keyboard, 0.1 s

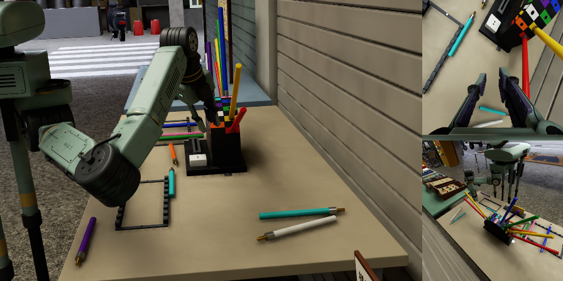R -26 337 1230, 21 88 42, 76 -42 49, 26. Base. Camera 1351, -1 30 95, 100 4 0

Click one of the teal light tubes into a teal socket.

> d13 f8 s23 k3 q4
